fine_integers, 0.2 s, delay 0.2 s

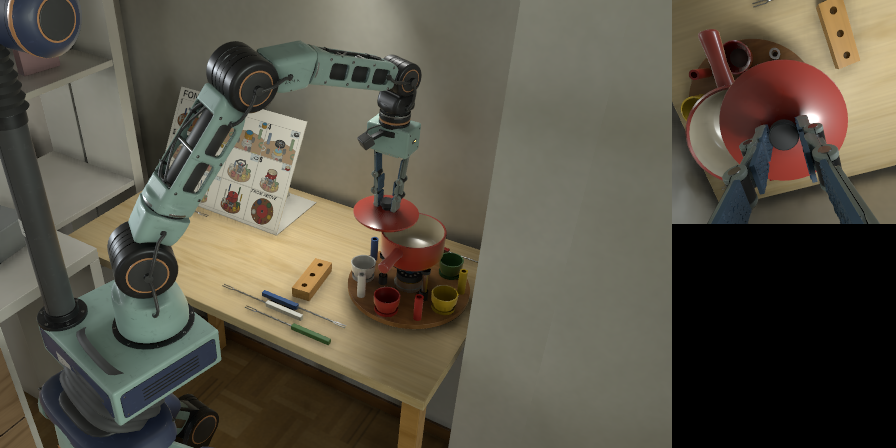R 557 -118 234, -1 2 -100, -21 98 2, 28. Base. Camera -423 -888 997, 61 57 -56, 69 -72 1
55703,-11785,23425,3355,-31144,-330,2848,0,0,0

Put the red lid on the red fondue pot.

58143,-17555,22096,2955,-31257,-247,1990,-5,-10,-1
